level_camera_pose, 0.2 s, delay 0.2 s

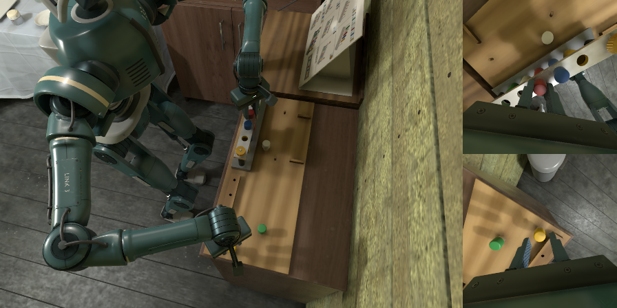R -61 848 186, 0 100 0, -86 0 -51, 38. L 7 802 598, 0 100 0, -86 0 -51, 24. Base. Camera 917, -6 87 49, 100 7 0
R485712297500600500414500449038 L502701399500600500414500449024 B500500500

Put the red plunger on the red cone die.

R485712297500600500414500448038 L502701399500600500414500449035
